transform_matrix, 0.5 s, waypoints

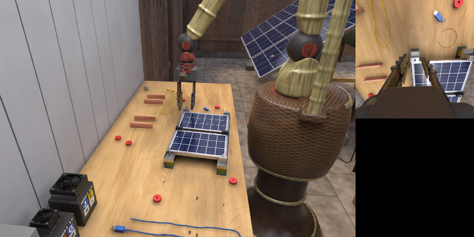R 481 108 83, 0 0 -100, -99 -16 0, 40. Base. Camera 136 1117 584, 32 -82 -47, -93 -36 -1
matrix: 0.159 -0.987 0.001 0.481 -0.987 -0.159 0.000 0.108 0.000 -0.001 -1.000 0.083; gripper: 0.040
base: 0.000 0.000 0.000

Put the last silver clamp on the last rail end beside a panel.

matrix: 0.392 -0.920 0.019 0.550 -0.919 -0.392 -0.035 0.053 0.040 -0.004 -0.999 0.108
